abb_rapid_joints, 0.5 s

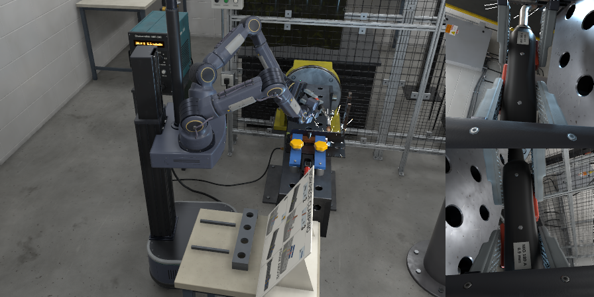R joints -9 66 11 87 -51 -34 105, 616 147 190, 54 80 -24, 29 8 95, 44. L joints 29 48 5 101 98 54 -58, 597 203 194, 72 -68 -17, -29 -8 -95, 39. Torso joints 520. Base. Camera 277 -1718 1177, -5 83 -55, 100 5 -2
T_ROB_R: MoveAbsJ [-9.2,66.2,10.6,87.3,-51.3,-34.2,104.8], vmax, fine, tool0;
T_ROB_R: g_MoveTo 44.1;
T_ROB_L: MoveAbsJ [28.9,48.2,5.1,100.6,97.9,54.3,-57.6], vmax, fine, tool0;
T_ROB_L: g_MoveTo 39.0;
Set_torso [519.7];
Set_base [0.0,0.0,0.0];

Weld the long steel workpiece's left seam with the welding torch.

T_ROB_R: MoveAbsJ [-8.9,66.3,10.8,86.7,-52.2,-33.7,105.5], vmax, fine, tool0;
T_ROB_R: g_MoveTo 40.1;
T_ROB_L: MoveAbsJ [28.8,48.4,5.2,100.0,97.8,54.5,-57.6], vmax, fine, tool0;
T_ROB_L: g_MoveTo 0.4;
Set_base [-0.1,0.0,0.0];
